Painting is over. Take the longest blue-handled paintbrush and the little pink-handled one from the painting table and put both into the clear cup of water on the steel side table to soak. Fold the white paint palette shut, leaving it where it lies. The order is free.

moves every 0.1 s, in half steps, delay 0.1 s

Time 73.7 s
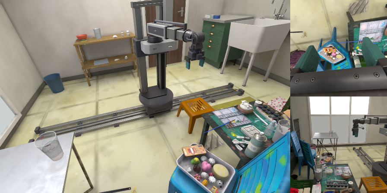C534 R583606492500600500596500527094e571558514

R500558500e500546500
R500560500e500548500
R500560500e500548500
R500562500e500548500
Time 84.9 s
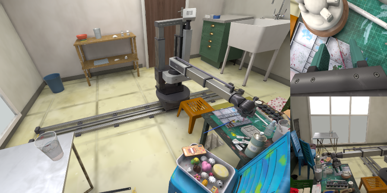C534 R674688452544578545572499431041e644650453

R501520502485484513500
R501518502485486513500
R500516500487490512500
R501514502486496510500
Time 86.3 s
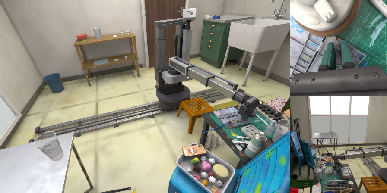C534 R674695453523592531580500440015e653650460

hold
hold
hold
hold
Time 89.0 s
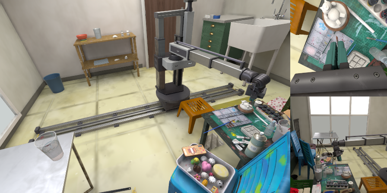C534 R674653453524591532580500440003e653609459

R500442500e500452500
R500446500e501452502
R500454500e501454504
R500466500e503464503
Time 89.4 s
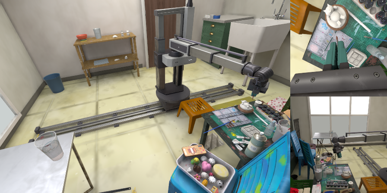C534 R674643453524592532580500440003e653600460

R500480500e501480502
hold
hold
hold
hold
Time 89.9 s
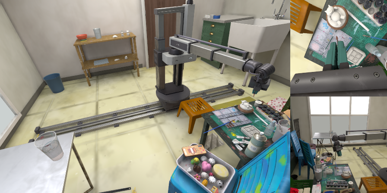C534 R674639453523592531580500440003e653594460

hold
B500497500
B500491500
B500483500
B500474500
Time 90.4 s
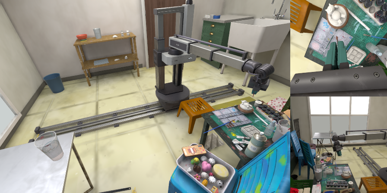C534 R672639452523592531580500440003e652595460

B500467500
B500460500
B500453500
B500446500
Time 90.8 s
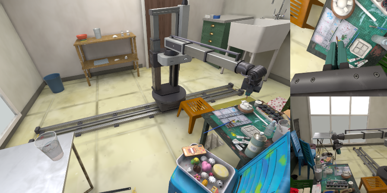C534 R659639448523592531580500440003e639595456

B500440501
B500436501
B500433500
B500430500
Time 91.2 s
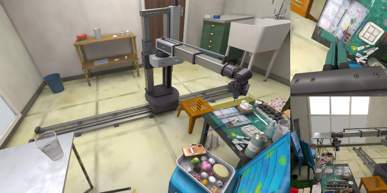C534 R635639442523592532580500441003e617595450

B500426500
B500424500
B500423500
B500425501
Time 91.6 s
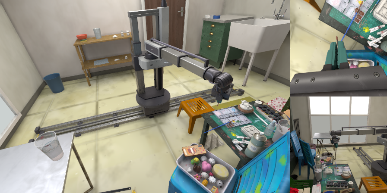C534 R606639433523592531580500441003e588595442

B500425501
B499427500
B499428500
B500433500
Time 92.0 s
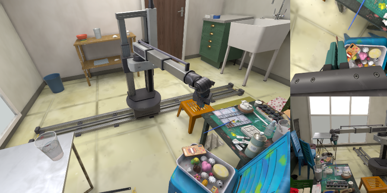C534 R576639425523592532580500441003e559595434

B500437500
B500442500
B500447501
B500454501
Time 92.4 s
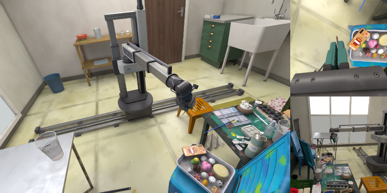C534 R552639418523592531581500441003e533595426

B500461500
B500468500
B500475500
B500483500
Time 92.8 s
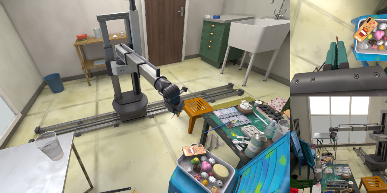C534 R537639414523592532581500441003e517595422

B500491500
hold
hold
hold
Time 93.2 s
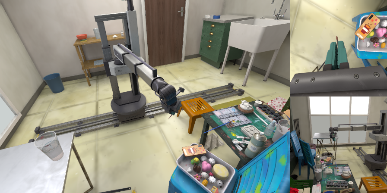C534 R534639413523592532581500441003e513595421

hold
R498500499
R488502493496500499500
R475504484491500498500
R450506473483500499500
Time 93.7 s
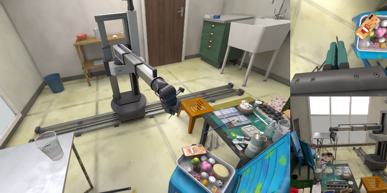C534 R534640413523592531581499441003e512595421

R426510461477498498500
R403510453468496499500
R389508449465496500500
R381506447462496505500
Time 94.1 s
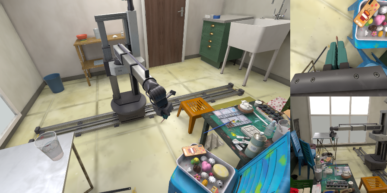C534 R520641406525595517581489443003e499595421

R379504450462496507500
R379502456463494509500
R374498460464492511500
R373494464462492513500
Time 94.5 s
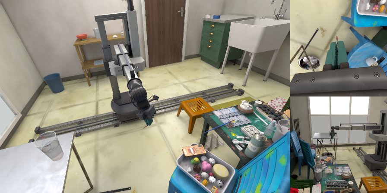C534 R496642395522597492584478450003e479595423

R372492468463492517500
R371488473466492518500
R372486477466492520500
R370482484467492522500
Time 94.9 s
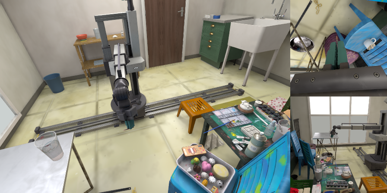C534 R470640388513594469589475461003e460595428

R369480488468492526500
R369476492469492528500
R370474496471490529500
R378472502473490529500
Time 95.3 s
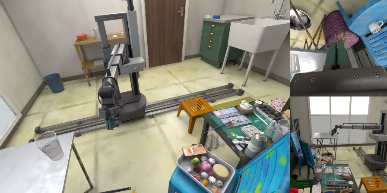C534 R444637385501586449594482472003e442595435

R391472505477492528500
R414476506480494525500
R440482507487496518500
R468490505493498510500
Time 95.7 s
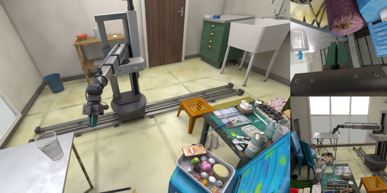C534 R421631385490576435598496480003e428595442

hold
hold
hold
hold
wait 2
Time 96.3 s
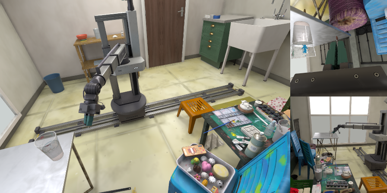C534 R417630386487573433598500481003e425595444

hold
R490494493496502501500
R473488485490502501500
R447474474480502504500
R425462465471504506500
R407452460465506508500
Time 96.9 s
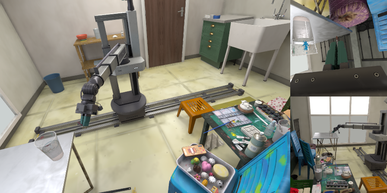C534 R412628383485568428598500480003e422595443

R397450461465506508500
R391456463471504508500
R391466463479504506500
R396486464490502503500
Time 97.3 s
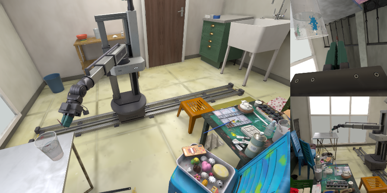C534 R392619375480550416597500476003e407595441

R409504468502502499500
R436526473516500497500
R462542476527500494500
R481550478535500490500
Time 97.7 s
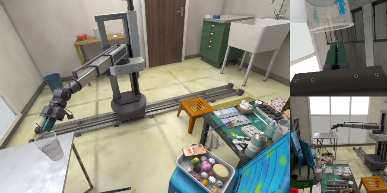C534 R374619368479550416597500475003e391595433

R490552480536502489500
R495546483535500492500
R496538485531500493500
R497526490521500494500
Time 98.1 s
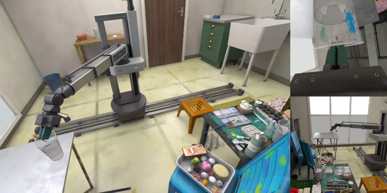C534 R372628364482570430597500475003e387595422

R498516494513500496500
R499508498508500498500
hold
hold
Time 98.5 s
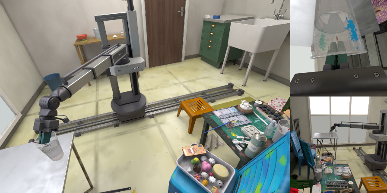C534 R371632362484578439597500475003e385595416

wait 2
R499500498500500500512
hold
R500500500
hold
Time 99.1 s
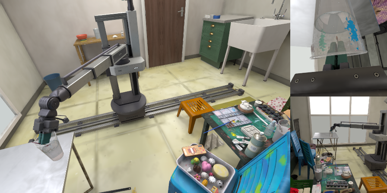C534 R371632362485578439597500475006e385595416

hold
hold
hold
hold
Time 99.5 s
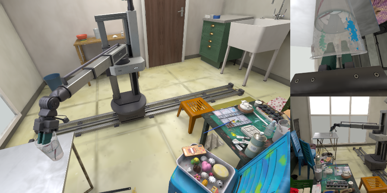C534 R371632362485578439597500475015e385595416

hold
hold
R501494502494500502516
R502484506487500504500
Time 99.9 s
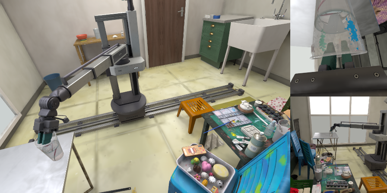C534 R371632362484578439597500475015e385595416

R504470513475500507500
R508456519465500510500
R513448523461500509500
R524448526463500509500
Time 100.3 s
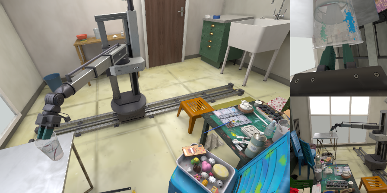C534 R372626365481564426597500475023e388595424

R551456531469500507500
R578470533478500504500
R606488528490500495500
R623504516499502482500
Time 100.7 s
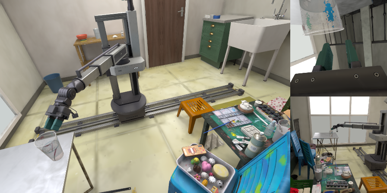C534 R384618372479549415597499475031e397595436

R633516499503502466500
R638522487507502454500
R640526480512502447500
R646528480515502444500
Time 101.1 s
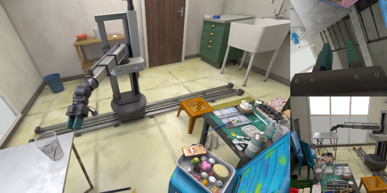C534 R411621372490555417593476473031e416595437

R647526484517502445500
R649522488520502446500
R648520494520502448500
R646516499523500450500
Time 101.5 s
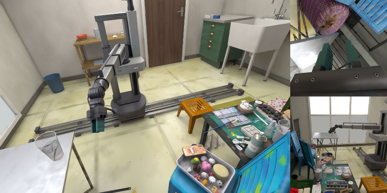C534 R440626369511565424578447466031e433595431

R647514505525500451500
R647510511528500452500
R649508517528500454500
R648504522531500456500
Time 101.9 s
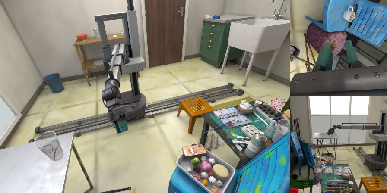C534 R470629371533570436557432454031e450595427

R647502526531498458500
R646500530534498459500
R646496537537496462500
R641494540537496464500
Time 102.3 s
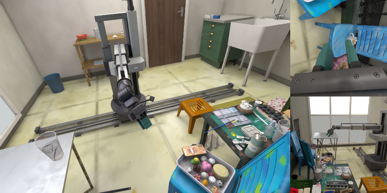C534 R500629377552571452537431438031e467595425

R641490547538496466500
R640486551541496467500
R637484556541494469500
R636482560544492471500
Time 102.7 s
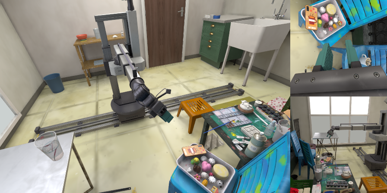C534 R528627387569567473524443421031e484594424

R633480563544490473500
R628476567543490475500
R626474574545490476500
R623470579546488478500
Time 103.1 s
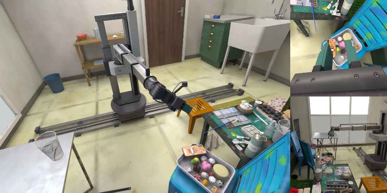C534 R554623401581559496521465409031e503594425

R616470577544486481500
R607468575543486483500
R583472563536488487500
R560478549526490490500
